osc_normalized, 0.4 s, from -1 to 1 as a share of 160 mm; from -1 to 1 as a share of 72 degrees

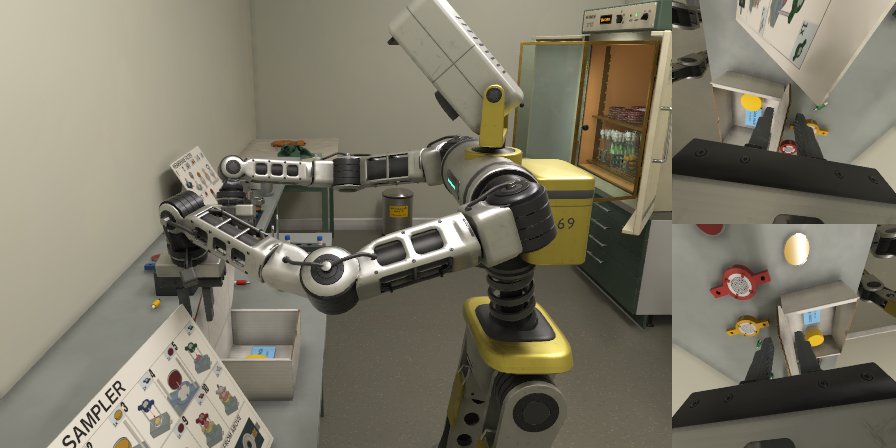R 587 -213 212, 0 37 -93, -100 -1 0, 30. L 585 100 217, 0 -18 -98, 100 1 0, 30. Base. Camera 309 1047 687, 2 -95 -30, -100 -2 -1

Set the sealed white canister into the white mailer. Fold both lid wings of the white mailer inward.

[-0.001, 0.010, -0.022, 0.000, 0.000, -0.003, 0.45, 0.001, -0.003, -0.025, 0.000, 0.000, 0.000, 0.46, 0.000, 0.000, 0.000]
